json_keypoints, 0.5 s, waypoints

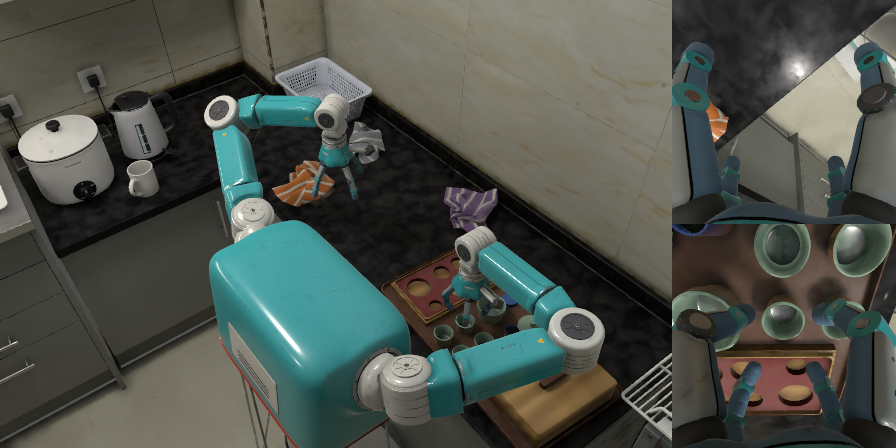R 396 -105 91, -1 0 -100, -63 78 1, 63, tips 0 -39 123, 38 0 123, 0 38 123, -38 0 123. L 340 327 241, 0 0 -100, 0 -100 0, 126, tips 0 73 123, 73 0 123, 0 -73 123, -73 0 123. Base. Camera -329 -707 1259, 39 61 -69, 81 -59 -7
{"right": {"points": [396.9, -105.8, 211.2, 422.5, -137.7, 91.0, 370.1, -73.0, 91.5], "thumb": [0.0, -38.6, 123.2], "index": [38.1, 0.0, 123.5], "middle": [0.0, 38.1, 123.5], "ring": [-38.2, 0.0, 123.5]}, "left": {"points": [340.3, 326.4, 360.8, 340.4, 253.8, 240.5, 340.4, 399.9, 241.1], "thumb": [0.0, 72.7, 123.1], "index": [72.8, 0.0, 123.1], "middle": [0.0, -72.8, 123.1], "ring": [-72.8, 0.0, 123.1]}, "base": [0.0, 0.0, 0.000]}

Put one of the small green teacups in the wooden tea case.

{"right": {"points": [398.1, -102.9, 157.2, 424.1, -134.5, 36.9, 370.9, -69.9, 37.5], "thumb": [0.0, -38.9, 123.2], "index": [38.4, 0.0, 123.5], "middle": [0.0, 38.4, 123.5], "ring": [-38.6, 0.0, 123.5]}, "left": {"points": [339.2, 330.4, 362.1, 339.3, 258.1, 241.6, 339.2, 404.2, 242.6]}}
